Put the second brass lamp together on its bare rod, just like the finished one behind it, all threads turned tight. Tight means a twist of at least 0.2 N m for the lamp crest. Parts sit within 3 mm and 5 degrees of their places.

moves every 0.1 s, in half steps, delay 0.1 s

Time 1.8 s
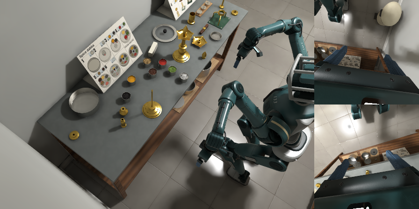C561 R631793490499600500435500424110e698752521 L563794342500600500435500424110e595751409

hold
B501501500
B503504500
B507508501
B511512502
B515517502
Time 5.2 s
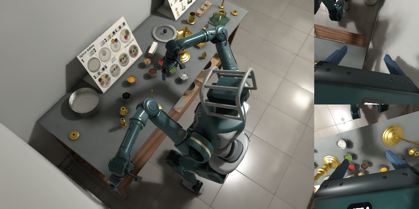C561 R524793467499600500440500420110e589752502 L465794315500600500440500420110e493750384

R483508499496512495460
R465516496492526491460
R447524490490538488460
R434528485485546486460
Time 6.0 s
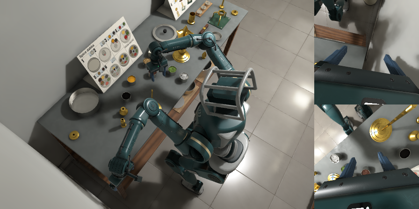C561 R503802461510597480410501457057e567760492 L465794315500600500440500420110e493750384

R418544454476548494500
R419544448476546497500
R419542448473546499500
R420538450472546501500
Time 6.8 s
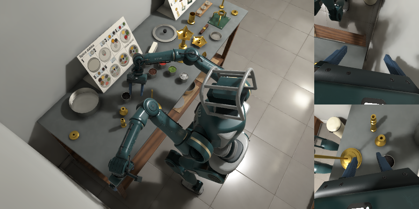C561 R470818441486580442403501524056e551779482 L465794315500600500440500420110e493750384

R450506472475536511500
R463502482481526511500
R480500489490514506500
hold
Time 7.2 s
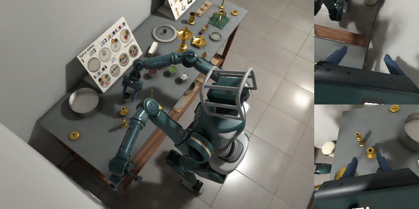C561 R460820436467569435411500546056e552783484 L465794315500600500440500420110e493750384

hold
hold
R490526495e494510490
R481552484e486524478
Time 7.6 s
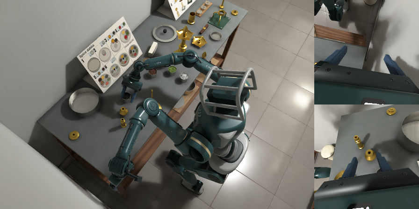C561 R459821435466568435412500547056e551783483 L465794315500600500440500420110e493750384

R475564471
R474558464
R479546463
R482532470500502503500
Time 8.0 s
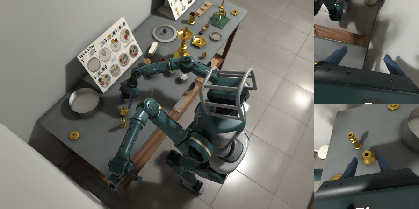C561 R454834428467568435411500546056e546791475 L465794315500600500440500420110e493751384

R490516485
R498506494
hold
hold
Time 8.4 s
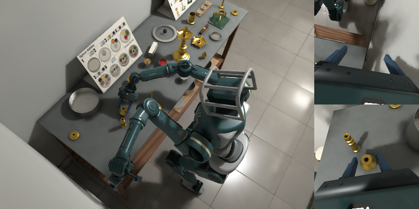C561 R453836426465568435412499547056e545792474 L465794315500600500440500420110e493751384

R500500500500500500461
hold
hold
hold
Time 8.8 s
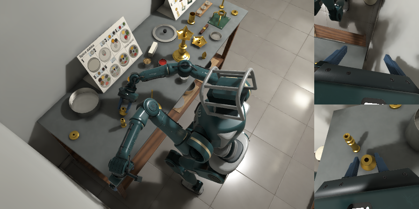C561 R453836426465568435412499547032e545792474 L465794315500600500440500420110e493751384

hold
hold
R500496500
R501472502
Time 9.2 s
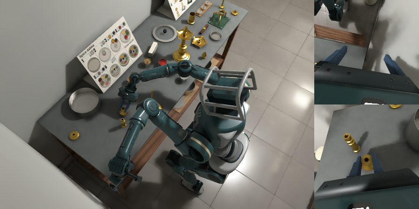C561 R453836426465568435412500547029e545792474 L465794315500600500440500420110e493751384

R501442504
R503412516500500500500
R509400529
R517396541
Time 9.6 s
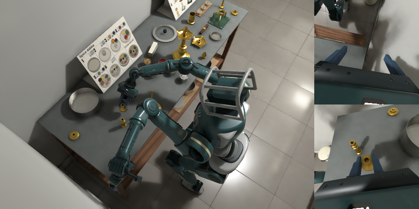C561 R454818430466569436412500547029e547784475 L465794315500600500440500420110e493751384

R525400542
R538408538
R551412532e542444549
R560414527e550444549
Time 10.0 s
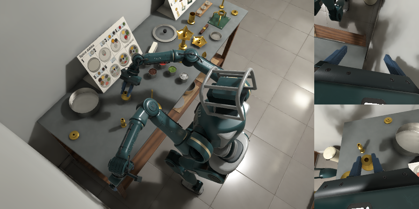C561 R461801437466568436412500547029e554773484 L465794315500600500440500420110e493751384

R565416523e555448545
R568418521499500498500e556454541
R571420521e559456539
R577426519e565460539
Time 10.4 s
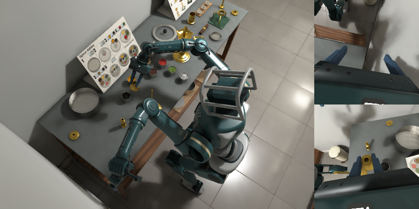C561 R478782442466568436412500547029e566762493 L465794315500600500440500420110e493750384

R582434516e571466539
R589444511e575472538
R592454508e577480537
R580470505e566488531
